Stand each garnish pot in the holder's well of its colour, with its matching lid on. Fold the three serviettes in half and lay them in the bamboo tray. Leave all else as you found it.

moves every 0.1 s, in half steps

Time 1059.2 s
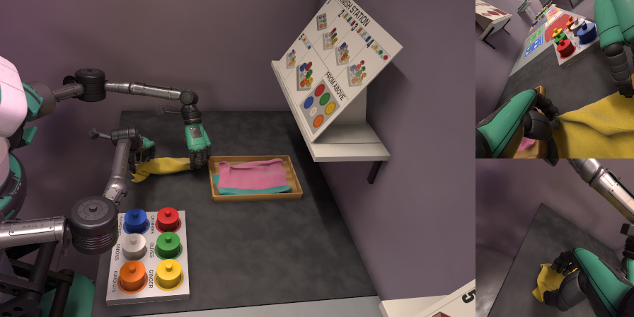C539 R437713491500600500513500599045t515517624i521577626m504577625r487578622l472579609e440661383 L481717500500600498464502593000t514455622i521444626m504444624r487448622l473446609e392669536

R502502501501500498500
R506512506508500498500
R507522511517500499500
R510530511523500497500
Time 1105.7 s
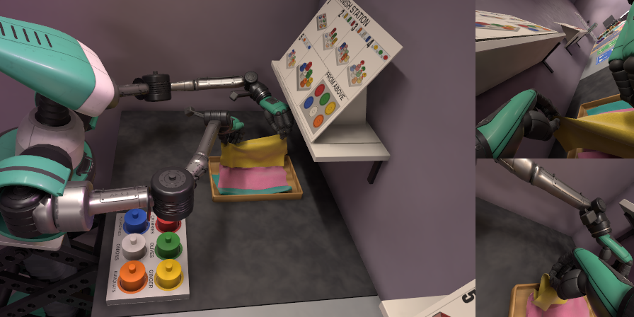C539 R508700515505599513538486592000t515547621i520558625m504559624r487556622l472557609e478655404 L554693518534584457448555565000t514455622i521444626m504444624r487448622l473446609e445673547

hold
hold
hold
hold
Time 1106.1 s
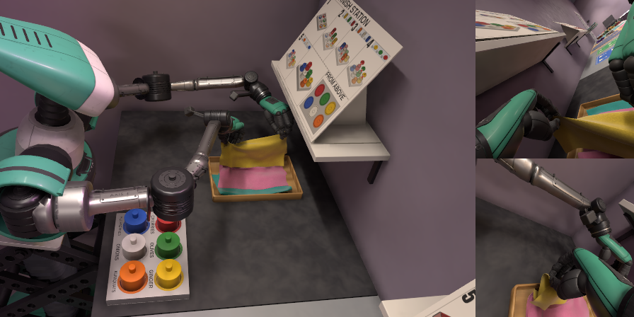C539 R508700515505599513538486592000t515547621i520558625m504559624r487556622l472557609e478655404 L554693518534584458448554566000t514455622i521444626m504444624r487448621l473446609e445673547

hold
hold
hold
hold
R498498508500502500500 L498494503498500499500
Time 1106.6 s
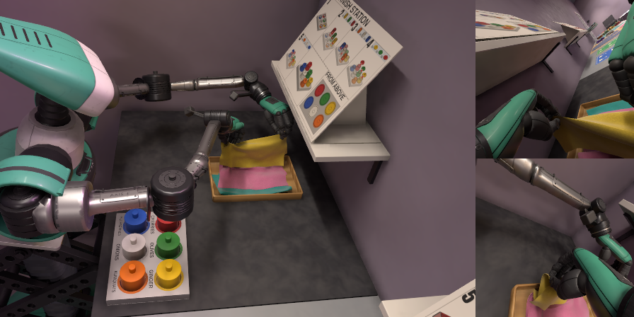C539 R508700515505599513538486592000t515547621i520558625m504559624r487556622l472557609e478655404 L554693518534584457448555565000t514455622i521444626m504444624r487448621l473446609e445673547

R497494517 L498490508
R497494521500502500500 L497490512498500499500
R498496520 L497494512498500499500
R498498520 L498498511
